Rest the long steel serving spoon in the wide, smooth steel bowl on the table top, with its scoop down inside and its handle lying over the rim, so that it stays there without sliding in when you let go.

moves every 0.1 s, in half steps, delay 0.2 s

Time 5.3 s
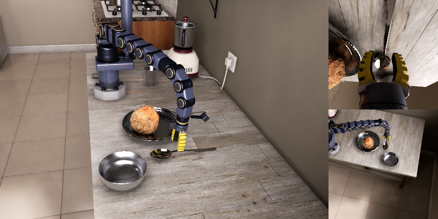C531 R521670466490599497529500404042e497603501

R499532497
R501534498
R501526498
R500512500
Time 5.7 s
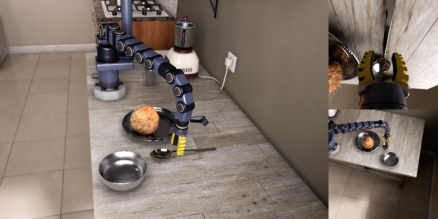C531 R521676466490599497528500404033e497609501

hold
hold
hold
hold
R500500500500500500468
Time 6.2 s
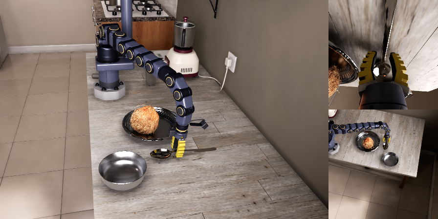C531 R521678466490599497528500404031e497610501

hold
hold
hold
hold
hold
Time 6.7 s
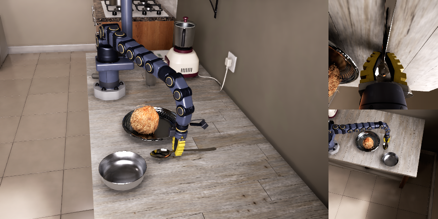C531 R521677465490599497529500404005e497610501

R500500500
R500486500
R498468499
R497446497
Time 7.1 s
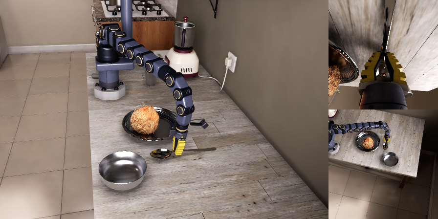C531 R521677466490599497528500404004e497609501

R492428491499500497500
R484414484497500495500
R472410476496502492500
R459414464495502490500
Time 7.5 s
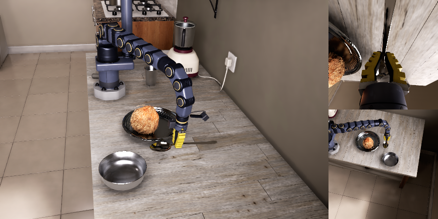C531 R520664464491600496529499404003e494595501

R446426453494500487500
R436442444492500485500
R429456439492502487500
R423474438494502487500
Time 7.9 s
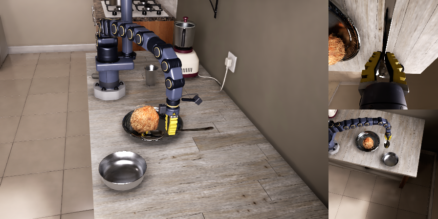C531 R508645454502600491527491404003e483580498

R424486436495500488500
R430492442494500492500
R442496452496502494500
R458500466
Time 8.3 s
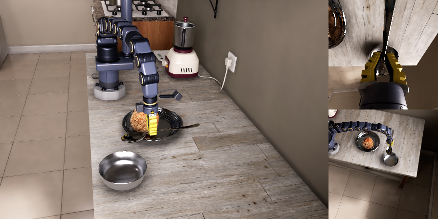C531 R491641441510599486526484405003e469580491

R470502476499500497500
R485500487
hold
hold
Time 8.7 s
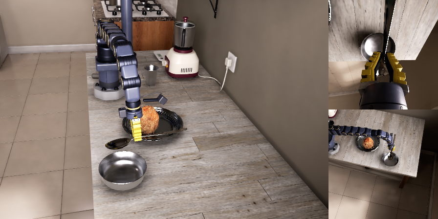C531 R484641435512598485525483405003e464584488

hold
hold
R500514500501500498500
R501528498502500494500
R501544498504500489500
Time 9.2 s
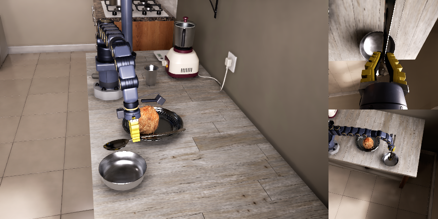C531 R484642435512598485525483405003e464585487

R498554499505500483500
R497562501506500481500
R498568499506500481500
R500562500504500487500
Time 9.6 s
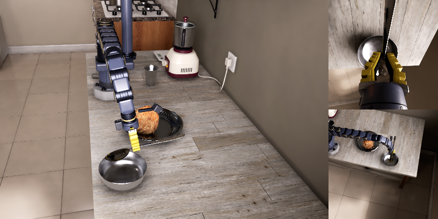C531 R484654435523597489523484404003e459593485

R498552499502502492500
R500540500
R500528500
R500520500
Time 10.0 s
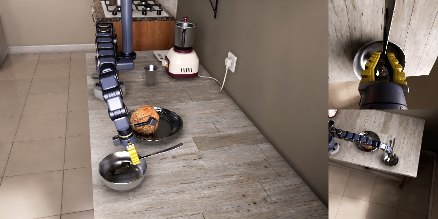C531 R484666435530595491521484404003e457604483

R500516500
R500512500
hold
hold
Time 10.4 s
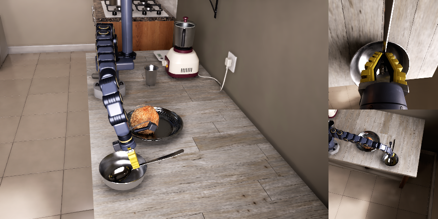C531 R484669434530595491521484404000e457606483

hold
hold
hold
R501508504500498500518
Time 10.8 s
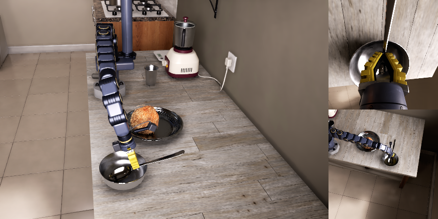C531 R484669434530595491521484404000e456606483

R501506504
R501490504
R502466501
R499442502501500503500
R498422506503500505540
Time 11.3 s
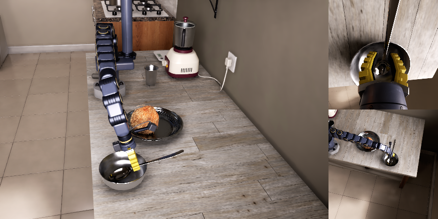C531 R484667435530595491522484404026e456603483

R496414513505498512540
R494412519508496521540
R494418525510494526522
R492430531513494525500
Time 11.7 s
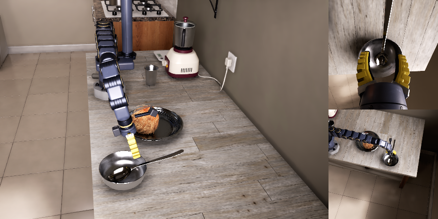C531 R483648438521598494525489404080e459589486

R491444529510496520500
R492464525506498513500
R498480514
hold
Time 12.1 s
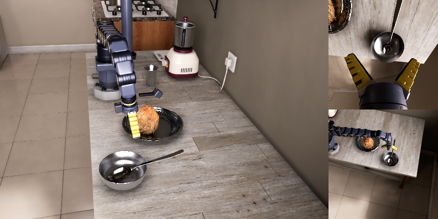C531 R482635444507600501528499404088e463581488

hold
hold
hold
hold
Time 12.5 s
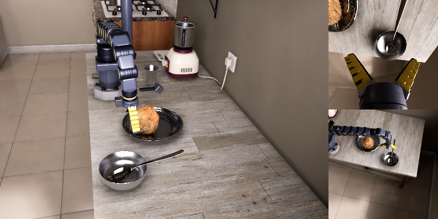C531 R482635444507600502528500404088e463580488

hold
hold
hold
hold
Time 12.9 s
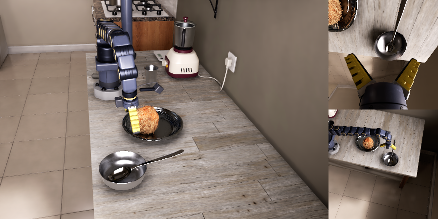C531 R482635444507600502528500404088e463580488

hold
hold
hold
hold
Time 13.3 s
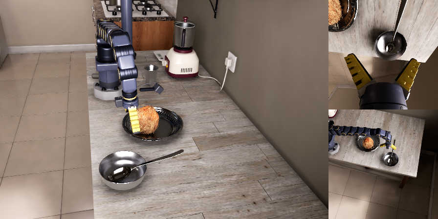C531 R482635444507600502528500404088e463580488

done
